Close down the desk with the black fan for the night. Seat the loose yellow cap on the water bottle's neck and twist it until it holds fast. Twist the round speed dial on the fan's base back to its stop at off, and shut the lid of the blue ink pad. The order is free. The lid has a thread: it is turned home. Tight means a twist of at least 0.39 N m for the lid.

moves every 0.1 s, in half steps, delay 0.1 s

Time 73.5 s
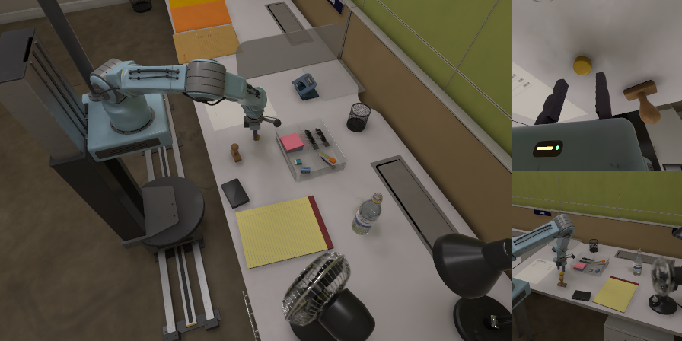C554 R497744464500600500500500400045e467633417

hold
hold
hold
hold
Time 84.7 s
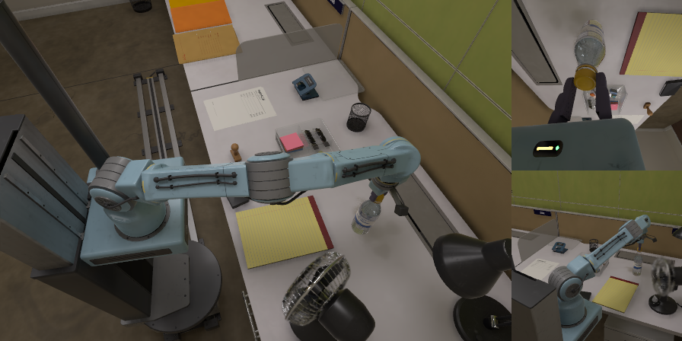C554 R585701363501600500412501453030e508635340

hold
hold
hold
hold
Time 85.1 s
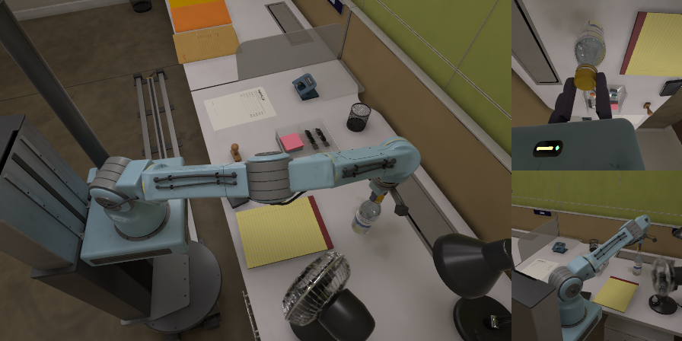C554 R585701363501600500412501453030e508635339

hold
hold
R499506502499520502500
R498508506500544503500
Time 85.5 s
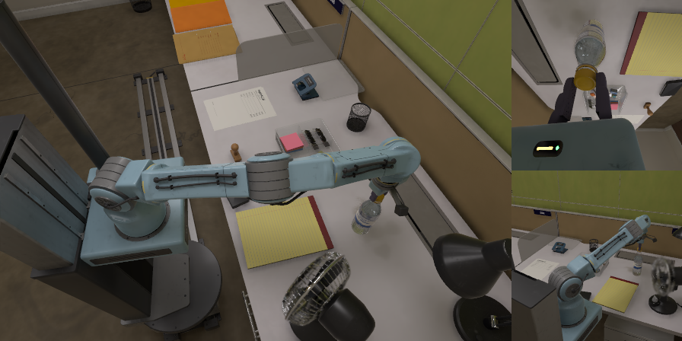C554 R585701363501600501412501453030e508635339

R498508509499566504500
R500508510499582504500e504508511
R500510513500592503500
R503510513502600504500
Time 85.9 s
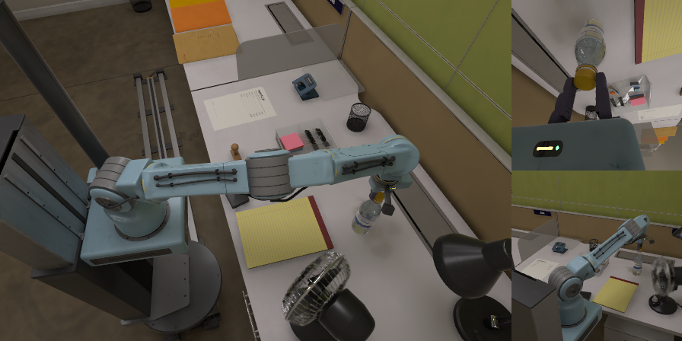C554 R585701364501600500400501497030e508634341

R505510512502604504500
R508510512502604504500
R508510509502606504500
R511512509503606503500
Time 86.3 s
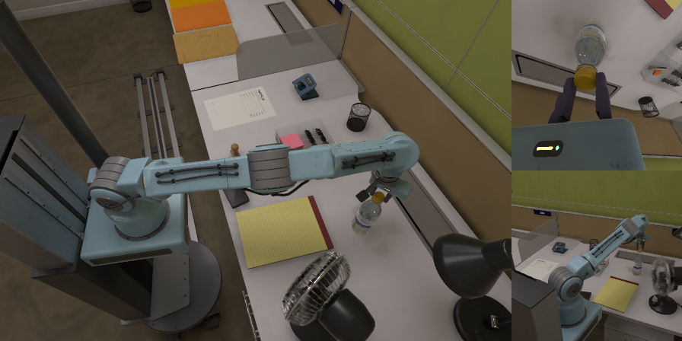C554 R586702367501600499425502566030e509634346

R512512507503606503500e510526516
R513512503505606504500
R514512499506606502500
R513512497504606501500
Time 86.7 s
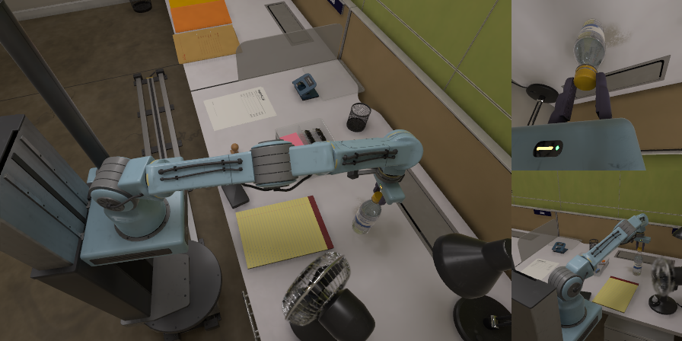C554 R589702368500600498495502600030e510638350

R511512496503606503500
R511512493504606501500
R510512490503606500500
R507514488503608500500
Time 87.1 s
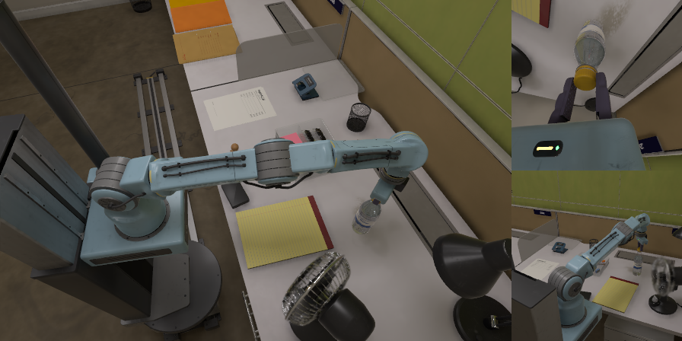C554 R591702366500600499567501574030e511642354

R506514487503606500500
R504514485503602500500
R503514487502604501500
R499514489500602500500e496486505
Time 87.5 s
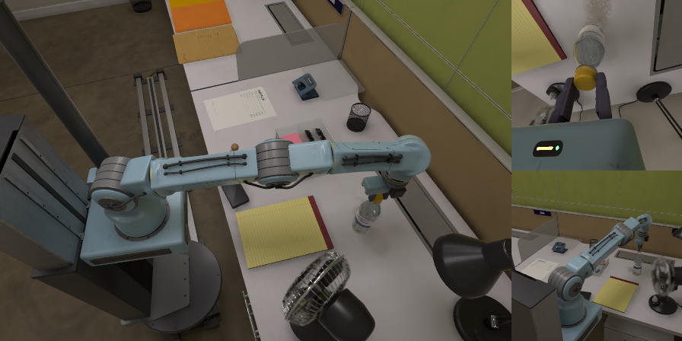C554 R592702364499600500600501505030e512643355

R498514490500588500500e494480508
R498514490500566500500e496486502
R499514494498540499500e498490496
Re498494496
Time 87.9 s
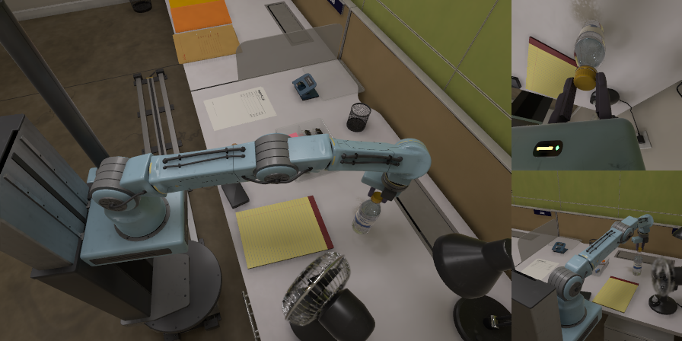C554 R591702362499600500583501445030e511641356

hold
hold
hold
hold
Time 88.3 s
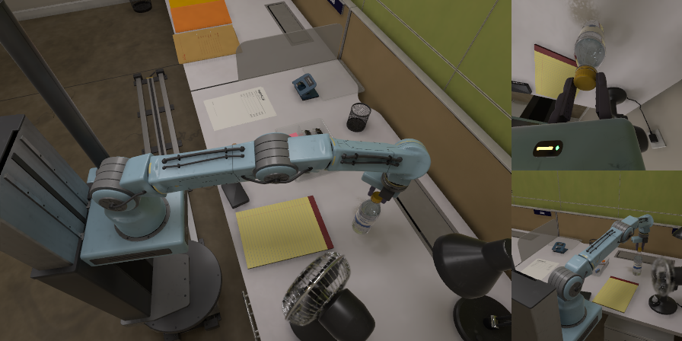C554 R591702362499600500579501439030e511640356

hold
hold
hold
hold
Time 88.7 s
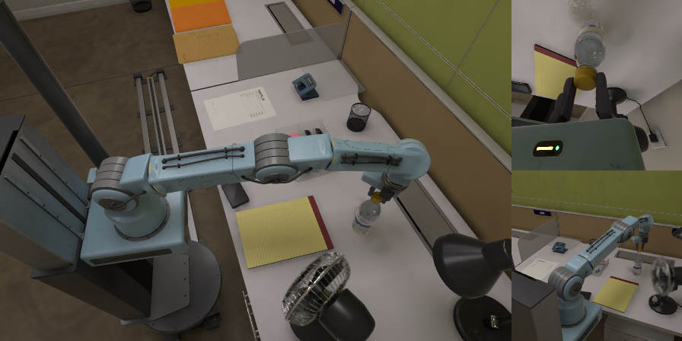C554 R591702362499600500579501439030e511640355

hold
hold
hold
hold
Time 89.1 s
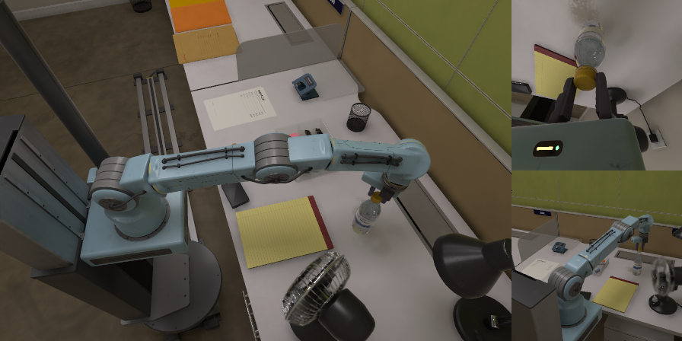C554 R591702362499600500579501439030e511640355

hold
hold
hold
hold
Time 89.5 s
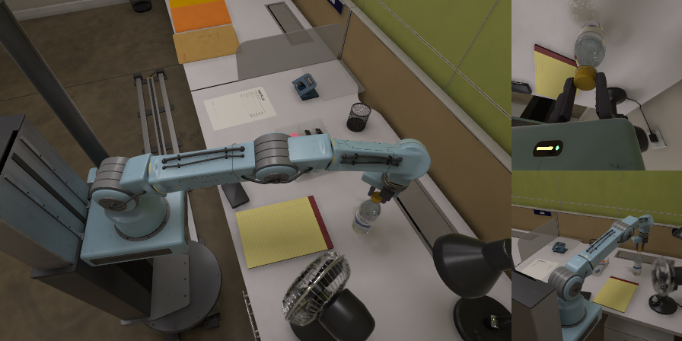C554 R591702362499600500579501439030e511640355

hold
hold
hold
hold
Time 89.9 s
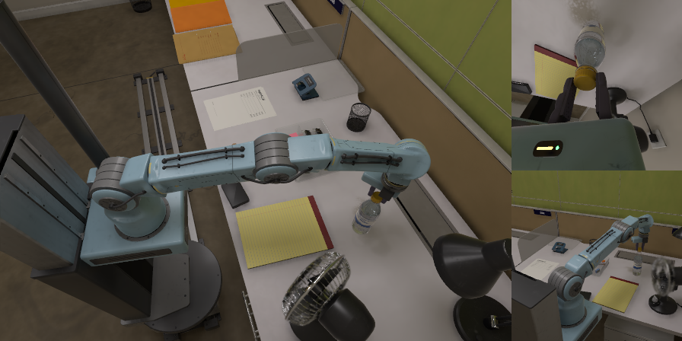C554 R591702362499600500579501439030e511640355

hold
hold
hold
hold
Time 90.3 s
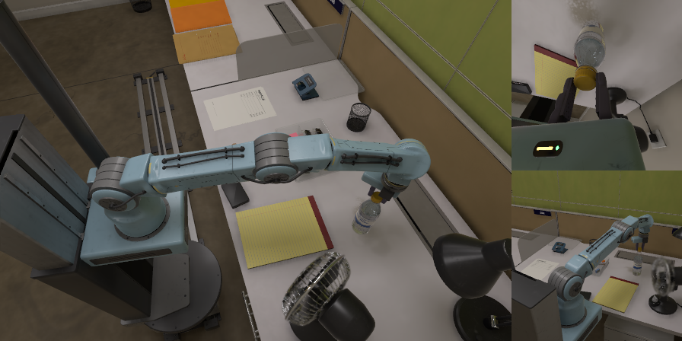C554 R591702362500600500579501439030e511640355

hold
hold
hold
hold
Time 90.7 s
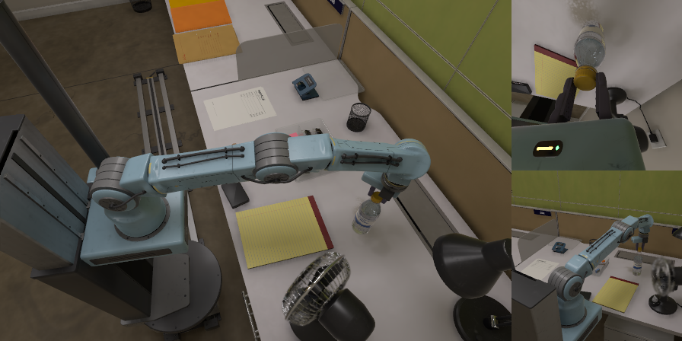C554 R591702362500600500579501439030e511640355

hold
hold
hold
hold
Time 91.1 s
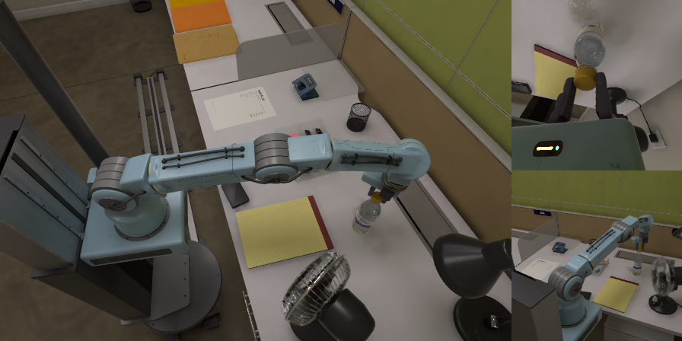C554 R591702362500600500579501439030e511640355

hold
hold
hold
hold
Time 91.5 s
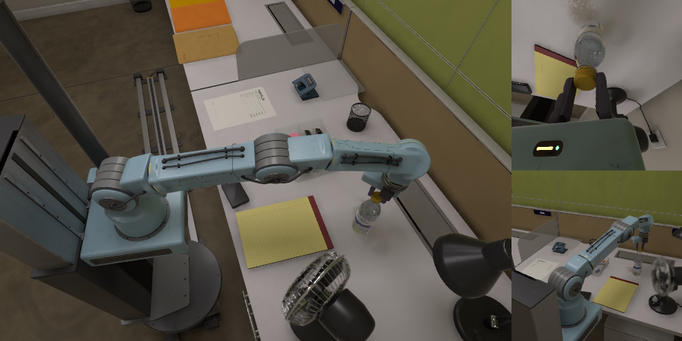C554 R591702362500600500579501439030e511640355

hold
hold
hold
hold
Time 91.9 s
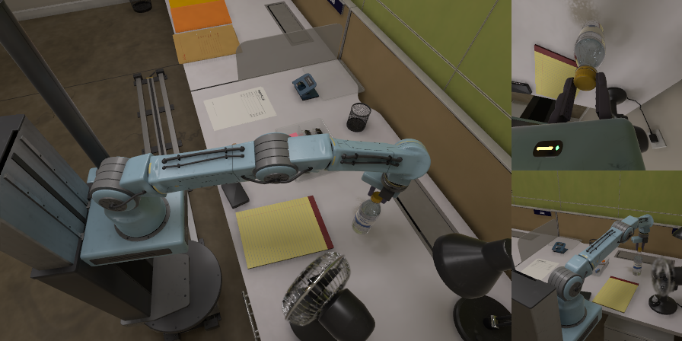C554 R591702362500600500579501439030e511640355

R503514497498500499510
R503514497498500499508
hold
R500498500
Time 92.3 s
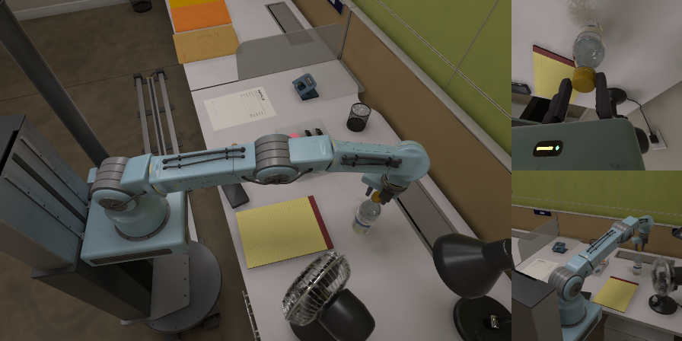C554 R591704361499600500579500439038e511640355

hold
R501496498
R504492498
R504478498
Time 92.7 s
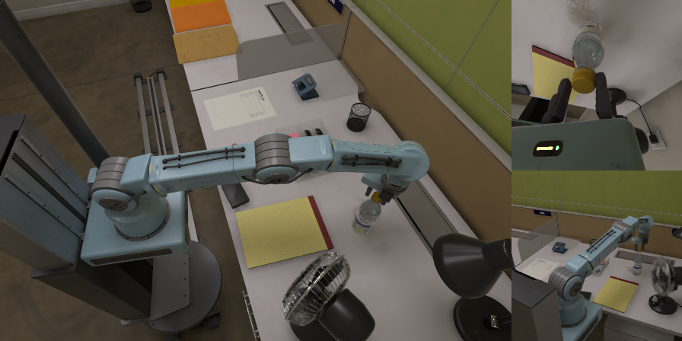C554 R591703361500600500579500439038e511640355

R500468500
R496472502
R492488506
R495500506
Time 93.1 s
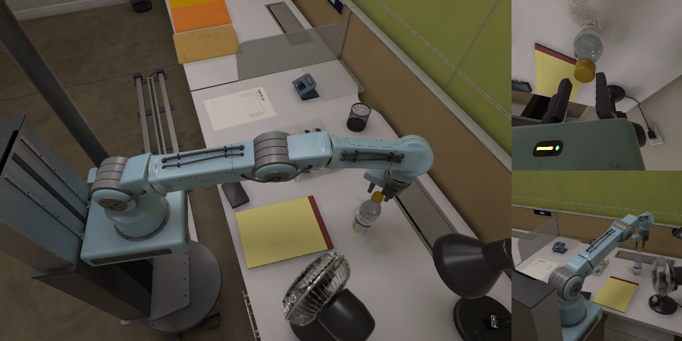C554 R591697361500600500579500439038e510638356

R497500503
hold
hold
hold
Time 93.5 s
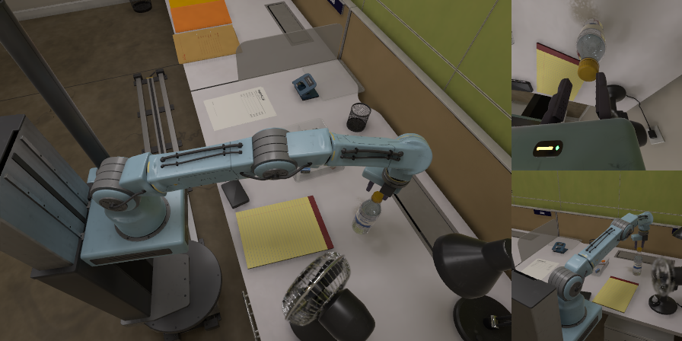C554 R591697362500600500579500439038e510636356

hold
hold
hold
hold
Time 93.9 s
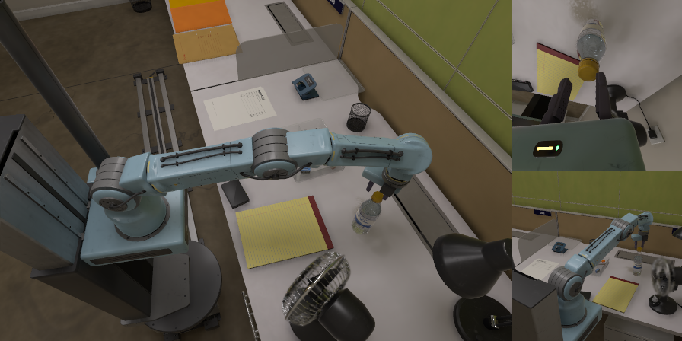C554 R591697362500600500579500439038e510636356

hold
hold
hold
hold
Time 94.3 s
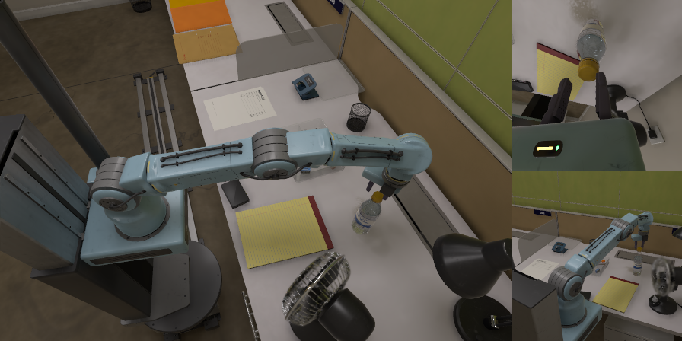C554 R591697362500600500579500439038e510636356

hold
hold
hold
hold
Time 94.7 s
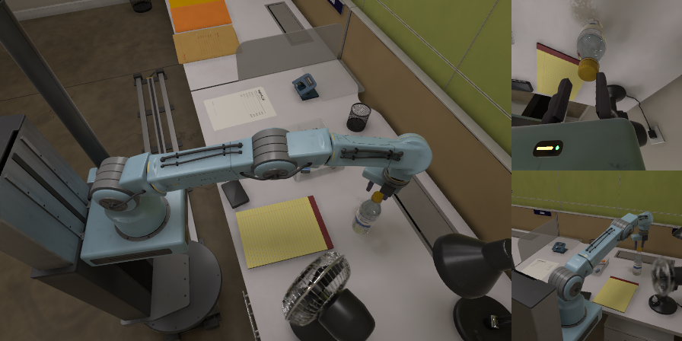C554 R591697362500600500579500439038e510636356

hold
R496500505500500500474
R494502508
R495504506
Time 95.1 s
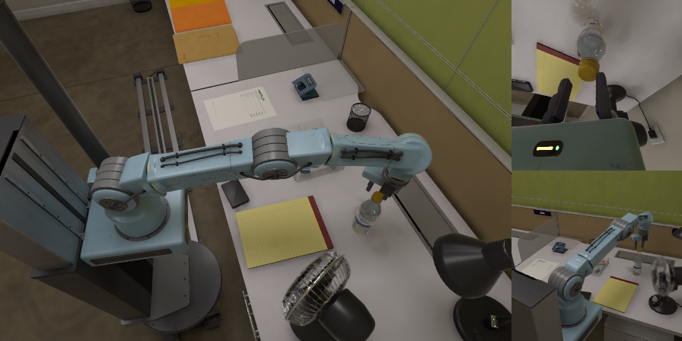C554 R590698362500600500579500439037e510636356

R497506503
R500512500
R500516500
R500526500
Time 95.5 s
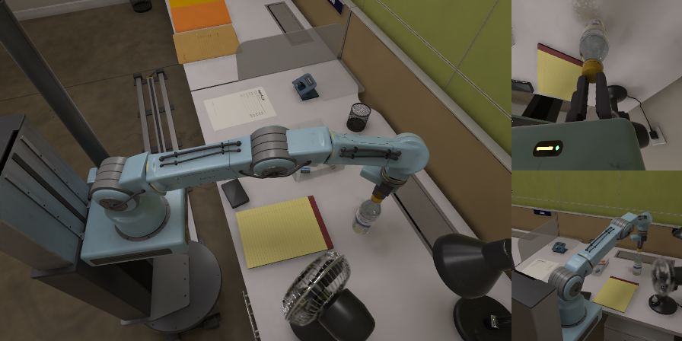C554 R590699363500600500579500439012e509635356

R500540500
R500548500500502503500
R500554500500506503500
R500556500499516504500
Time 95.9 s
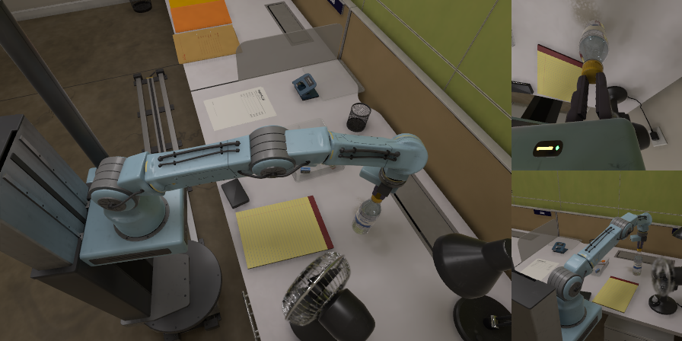C554 R590699363501600500579499438012e509635356

R500556500499528504500
R500556500499534504500
R498556499499538504500
R498556499499536504500
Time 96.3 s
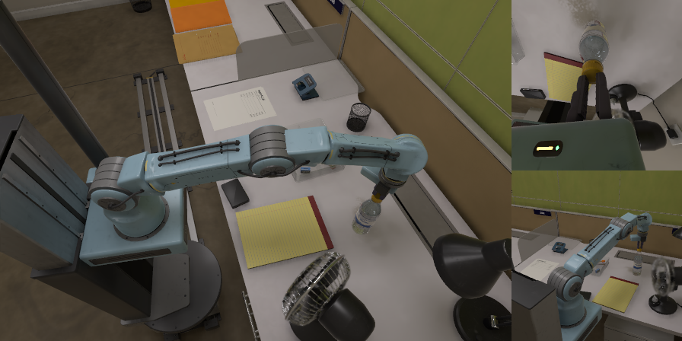C554 R589699363501600500567499426012e509635356

R498554499500532503500
R500550500500520503500
R500542500
R500530500
